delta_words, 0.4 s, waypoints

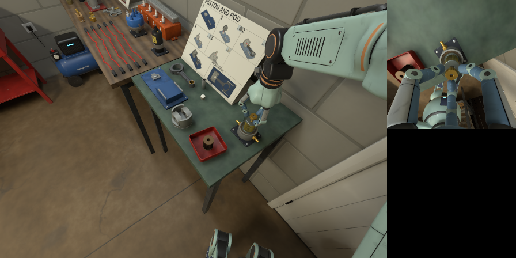R 208 467 366, 0 100 0, 90 0 -44, 31, tips 0 -23 146, 21 12 146, -21 12 147. Base. Camera 580, 0 83 56, 100 0 0

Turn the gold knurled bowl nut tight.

R right 0 ccw 52 open 1t500501500i500500500m500499500 B500500500
